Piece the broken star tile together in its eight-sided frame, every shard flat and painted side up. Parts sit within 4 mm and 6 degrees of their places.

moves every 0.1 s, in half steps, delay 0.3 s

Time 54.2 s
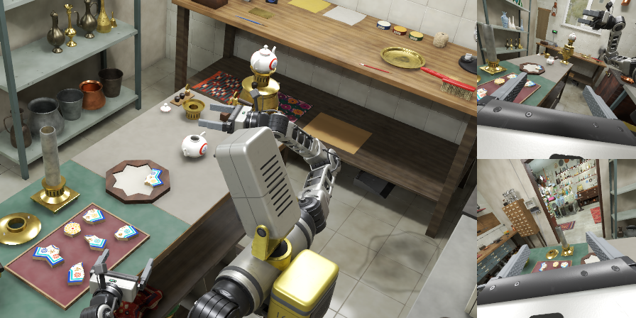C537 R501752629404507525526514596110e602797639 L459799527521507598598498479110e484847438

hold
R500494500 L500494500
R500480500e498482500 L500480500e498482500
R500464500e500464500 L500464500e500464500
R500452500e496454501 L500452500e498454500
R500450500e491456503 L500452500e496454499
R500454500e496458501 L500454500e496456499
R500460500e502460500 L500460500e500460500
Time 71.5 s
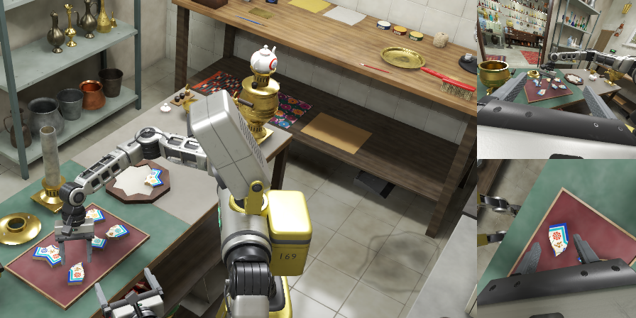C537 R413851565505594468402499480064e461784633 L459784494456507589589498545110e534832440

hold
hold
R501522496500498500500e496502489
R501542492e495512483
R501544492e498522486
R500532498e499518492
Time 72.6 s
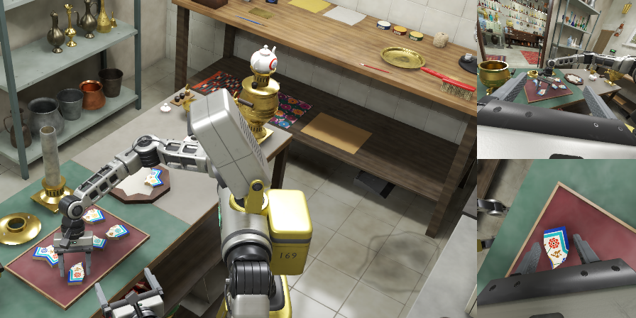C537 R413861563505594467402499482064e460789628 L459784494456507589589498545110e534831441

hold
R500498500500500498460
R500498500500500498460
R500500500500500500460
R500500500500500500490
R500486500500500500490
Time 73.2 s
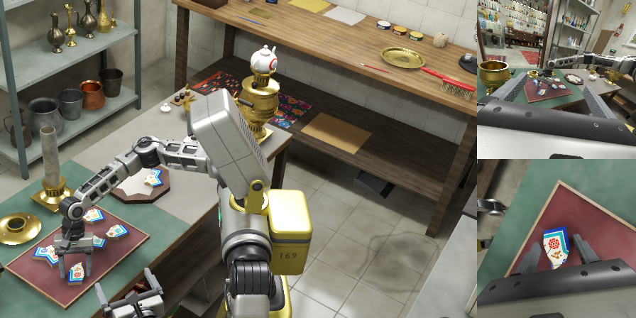C537 R413862563506594467402500482063e460790628 L459784494456507589589498545110e534831441

R500462500500500500490
R495442521501488508500
R489436559507466519500
R481444594515448531500
R476460610522438540500
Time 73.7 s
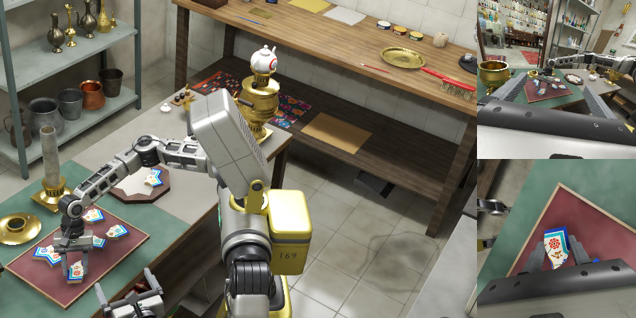C537 R413859563506594467402500482047e460788629 L459784494456507589589498545110e534831441

R474476611528434541500e535466560
R477484608534434540500e532468552
R481488604536434538500
R486490603539432533500
R491490604540428527500
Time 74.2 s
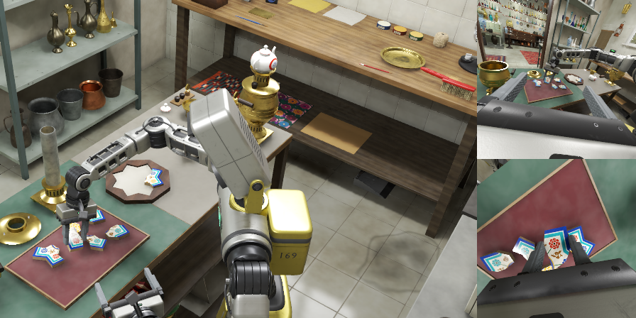C537 R408846586490598482423481439047e467779643 L459784494456507589589498545110e534831441

R499494605544424519500
R505496606543420509500e550486544
R511498607542416501500e548488540
R517498608541416494500e553490539
R525500607542416491500
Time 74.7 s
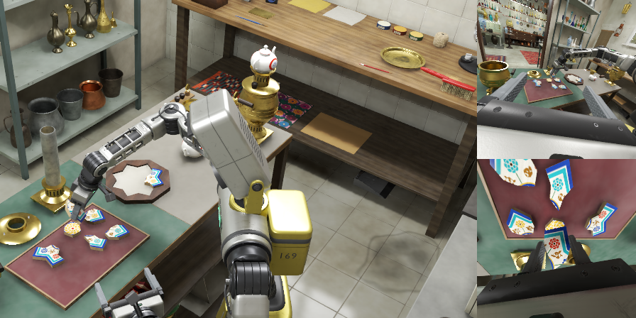C537 R406844614467595503483497402047e478775657 L459784494456507589589498545110e534831440

R532500606542414489500
R536500605543414487500
R542502606541414484500
R550502605539414482500
R558504605538416480500
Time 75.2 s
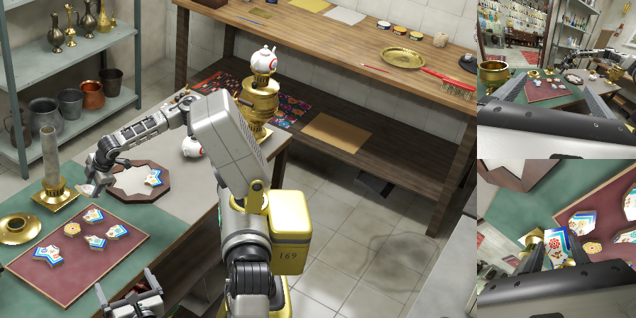C537 R412843643466593512557531424047e493773667 L459784494456507589589498545110e534831441

R568506604538416476500
R576512605537418473500
R583516602533424469500
R579522592527438468500
R567528577521454473500
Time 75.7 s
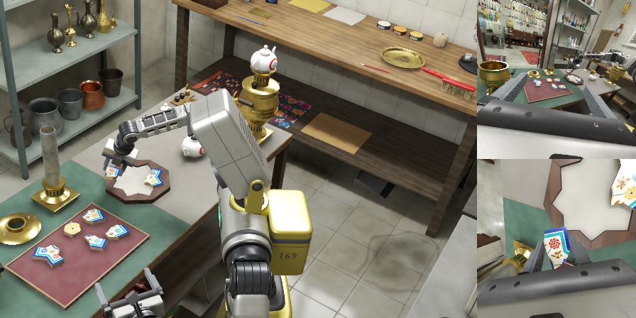C537 R427844671471593520595530499047e512776674 L459784494456507589589498545110e534831441

R547528558513470482500
R529524537508486491500
R515516521
R506510511502500498500
R503506505
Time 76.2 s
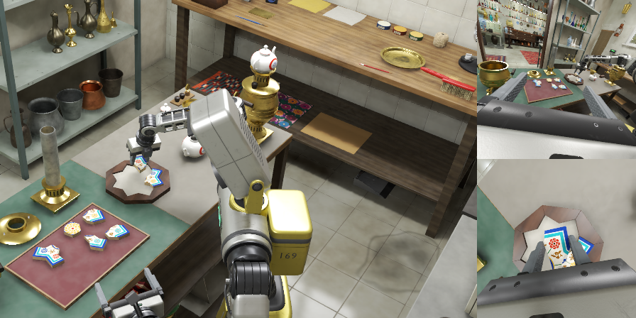C537 R446851693481594528586502550047e525778676 L459784494456507589589498545110e534831441

hold
hold
hold
hold
hold
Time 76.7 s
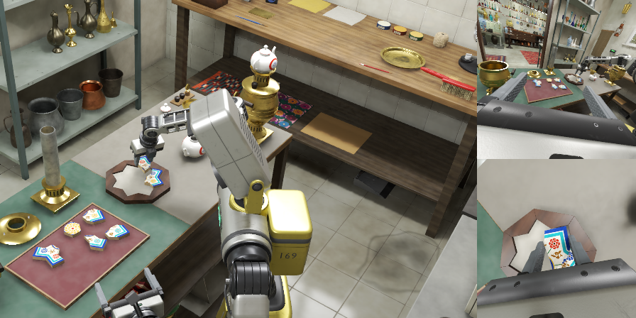C537 R448853696483594529586500552047e525778676 L459784494456507589589498545110e534831441

R501510504
R503520509500502500500
R503520507
R502512502
R500508498
R500508498
R500508498
R502508498
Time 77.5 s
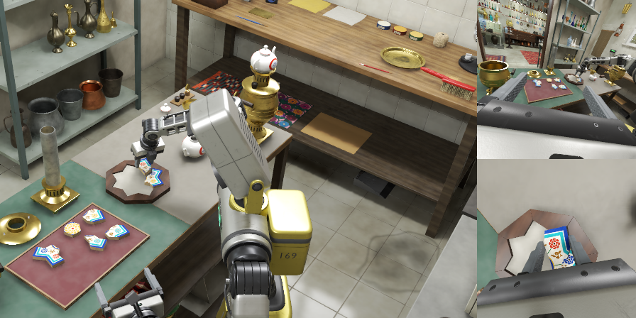C537 R449857697483594529586500551047e524778676 L459784494456507589589498545110e534831441

R502508498
R500508500
R502508502
R503508505500498500500
R503506505
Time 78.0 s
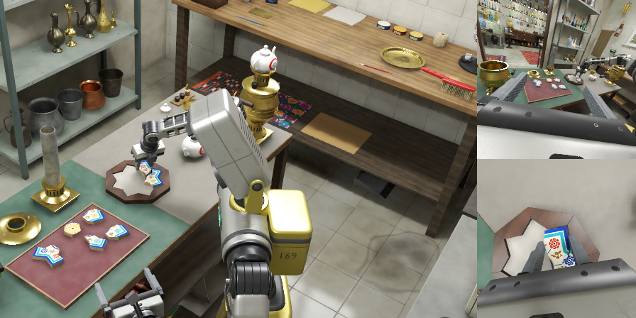C537 R449859697483594529586500551047e524778676 L459784494456507589589498545110e534831441

R502506502
hold
hold
R500500500500500500510
R500500500500500500506
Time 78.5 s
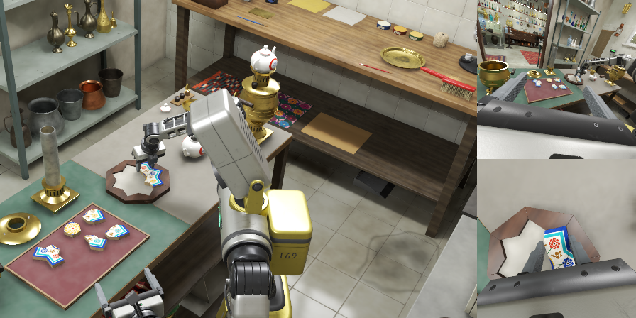C537 R449861698483594529586500552047e523778676 L459784494456507589589498545110e534831441

hold
hold
R500496500
R500476500
R497450495
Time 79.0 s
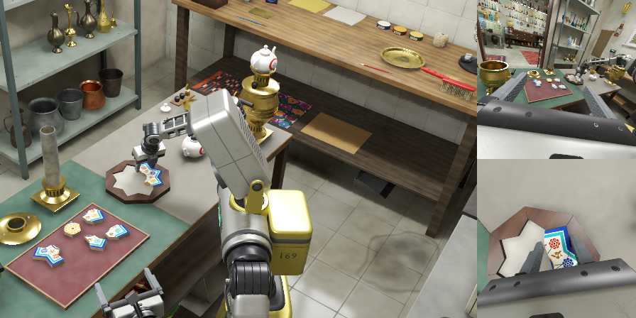C537 R449862698483594529586500552053e523778676 L459784494456507589589498545110e534831441

R489430466498492502500
R482426432498482502500e522508500 Le500500502
R475442403497474504500
R470462386495470505500
R471480376496468501500
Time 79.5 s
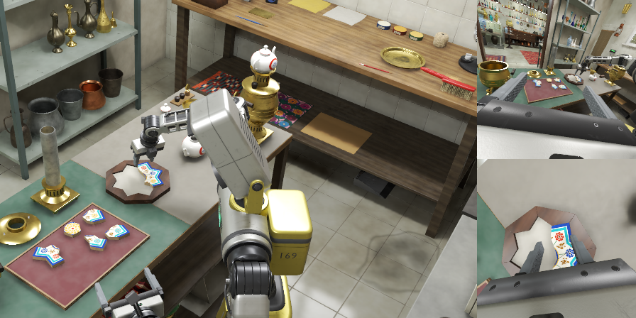C537 R448850693481594527583501555053e527778676 L459784494456507589589498545110e534831441

R470488374498466500500
R470494372498464498500
R470498372499464496500
R470500372499464494500
R472502374498464489500e409482473
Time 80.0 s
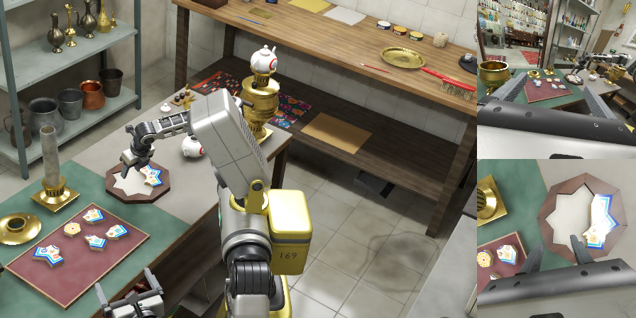C537 R439842662472594519564504577053e523777676 L459784494456507589589498545110e534831441

R475504375497466481500e395478461
R475506375496468473500e383478445
R477514375495470469500e385484433
R479520377495472471500e395492424
R484528396494476477500e413504425
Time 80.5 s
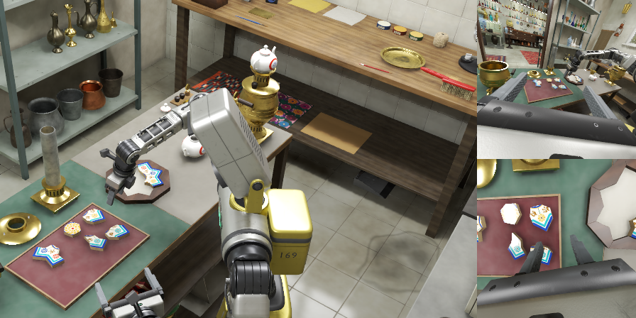C537 R432843628479597509536500593053e499773670 L459784494456507589589498545110e534831441

R487532417494484485500
R490528448495492493500
R493522470496498497500
R496516485
R497510493498500500500
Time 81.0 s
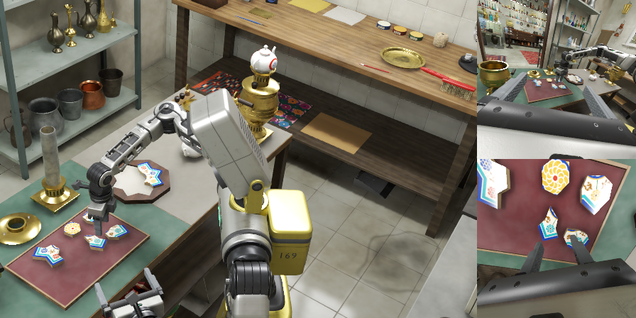C537 R426849600499600501516499599053e473772652 L459784494456507589589498545110e534831441

R498504498
hold
hold
hold
R500526500
R498548500502498502500
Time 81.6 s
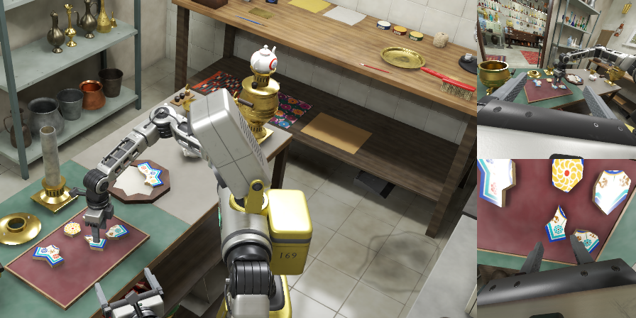C537 R425852597500600500515500599053e470774649 L459784494456507589589498545110e534831441

R498550498
R500534500
R500522500
R500514500
hold
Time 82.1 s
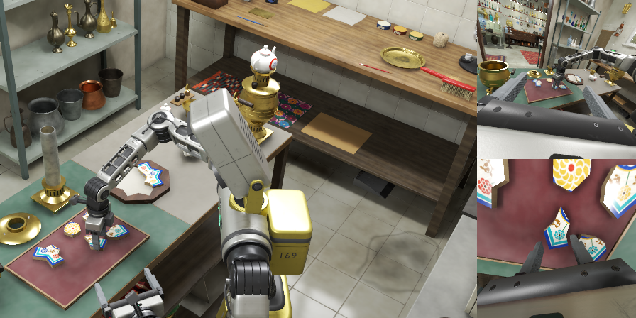C537 R425861597499600500514500599053e469778647 L459784494456507589589498545110e534831441

hold
hold
R500500500500500500460
R500500500500500500460
R500500500500500500460
R500500500500500500490
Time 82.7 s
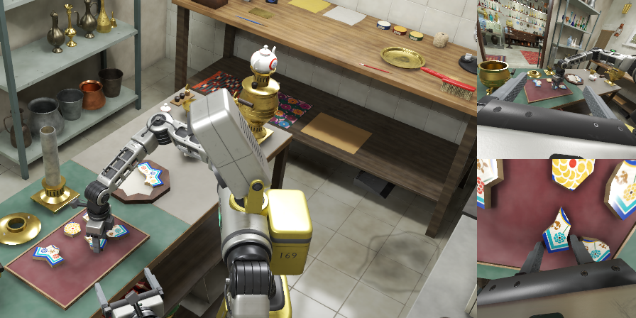C537 R425863597499600500515500599053e469779647 L459784494456507589589498545110e534831441

R500486500500500500490
R500460500500500500490e503476507
R501440518500516502500e517468523
R502434553503544507500e536466542
R501446581502568514500e555474559
